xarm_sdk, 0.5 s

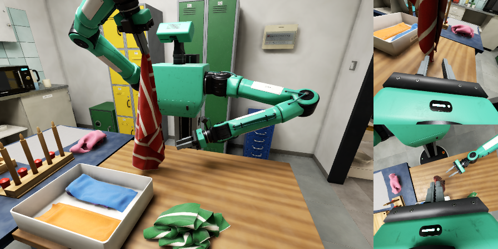R 465 7 524, -47 5 -88, 9 100 0, 3. L 399 107 121, 31 -90 -30, -95 -32 -1, 34. Base. Camera 1081 338 516, -89 -25 -38, -27 96 0
right.set_servo_cartesian([465.5, 7.4, 524.4, 179.8, -28.3, 174.7])
right.set_gripper_position(21)
left.set_servo_cartesian([398.6, 106.9, 121.4, -178.4, -72.3, -72.7])
left.set_gripper_position(265)
base.move(0.0, 0.0, 0.0)

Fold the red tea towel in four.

right.set_servo_cartesian([465.5, 7.2, 524.5, 179.8, -28.4, 174.7])
right.set_gripper_position(41)
left.set_servo_cartesian([401.0, 65.9, 113.5, -178.2, -73.0, -66.9])
base.move(0.1, 0.0, 0.0)
